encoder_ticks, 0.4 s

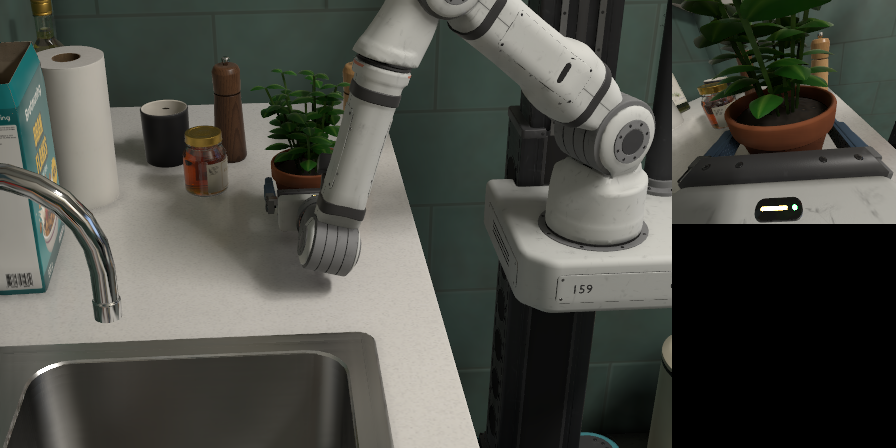R joints 65 44 118 110 -93 164, 29 -433 53, -100 -8 -6, -8 100 -2, 110. Torso joints 481. Camera 1433 -475 703, -89 5 -46, 6 100 -1
2790,2544,3388,3302,988,3914,110,481

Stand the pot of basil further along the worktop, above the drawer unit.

2755,2550,3369,3334,972,3905,110,481
